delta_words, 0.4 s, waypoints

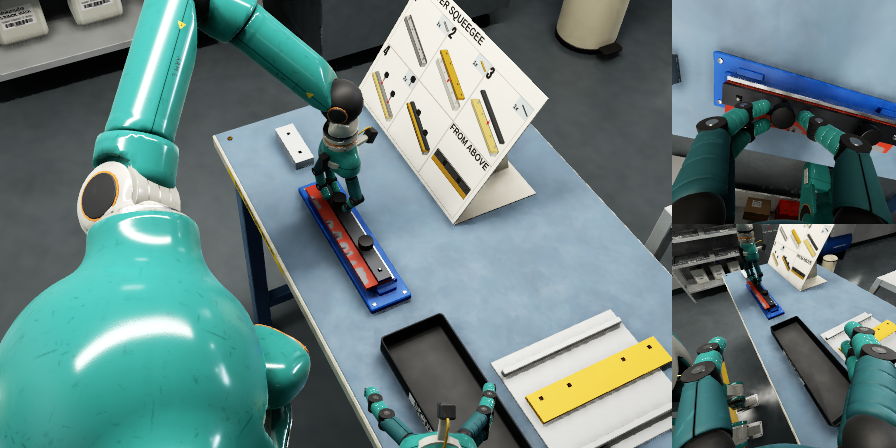R 125 877 434, 4 45 89, 100 -2 -4, 126, tips 0 -75 146, 12 74 147, -12 74 147. L 11 1046 922, -1 100 1, 61 1 -79, 29, tips 0 24 146, 12 -23 147, -12 -23 147. Base. Camera 1120, 0 77 63, 100 -1 0

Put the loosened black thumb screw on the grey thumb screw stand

R right 0 L left 1 tipnear 1 cw 54 tipleft 1 open 1t500500500i500500500m500500500
